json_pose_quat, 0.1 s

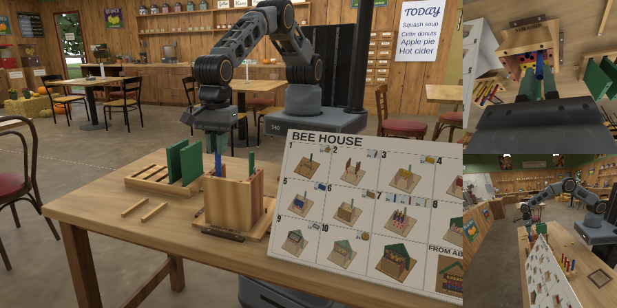R 635 54 220, 0 0 -100, 24 -97 0, 15. Base. Camera 1210 562 468, -74 -59 -33, -62 78 -3
{"arm": {"position": [0.635, 0.054, 0.220], "rotation": [0.002, -0.993, -0.119, 0.002], "gripper": 0.015}, "base": [0.000, 0.000, 0.000]}

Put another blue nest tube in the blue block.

{"arm": {"position": [0.635, 0.054, 0.219], "gripper": 0.013}}
